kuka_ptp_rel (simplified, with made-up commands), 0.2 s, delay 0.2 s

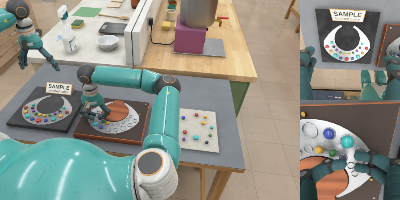R joints 118 31 -71 99 94 -93 2, 423 63 40, 1 0 -100, -3 100 0, 11, tips 0 -14 127, 12 15 131, -12 14 130. L joints 141 84 -88 92 -66 105 -50, 499 304 232, 0 0 -100, 0 -100 0, 126, tips 0 75 145, 12 -74 147, -12 -74 147. Torso joints 372. Base. Camera -206 -265 757, 73 11 -67, 15 -99 0

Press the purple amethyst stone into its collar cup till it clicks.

R: PTP_REL {A1 0.01, A2 0.05, A3 0.03, A4 0.08, A5 0.01, A6 -0.01, A7 0.04}
R: GRIP(13.7)
R: SET_thumb({thumb_x 0.0, thumb_y -0.5, thumb_z 1.4})
L: PTP_REL {A1 0.05, A2 -0.01, A3 0.02, A4 0.03, A5 0.01, A6 0.03, A7 0.06}
